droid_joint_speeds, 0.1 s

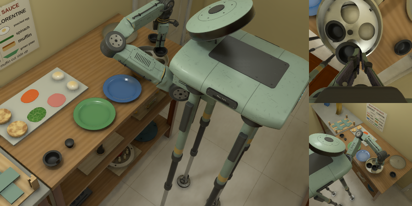R joints -30 114 67 122 -123 -95 -142, 500 -223 141, 0 0 -100, 70 -72 0, 3. Torso joints 618. Base. Camera -202 970 1226, 33 -57 -75, -81 -58 9

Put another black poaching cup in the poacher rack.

[0.00, -0.11, 0.18, 0.18, 0.18, 0.15, -0.07, 1.00, 0.001, 0.000, 0.000, 0.00]
